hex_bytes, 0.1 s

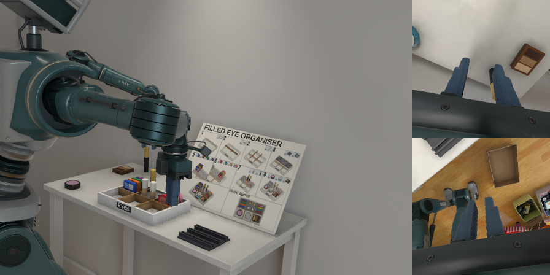R -60 445 1153, 0 100 0, 52 1 -86, 13. L -197 466 1785, 0 100 0, -92 0 39, 35. Base. Camera 604, 2 23 97, 100 -7 0

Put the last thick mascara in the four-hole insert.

800800800800800800E1E723894820800800800AE5800800800
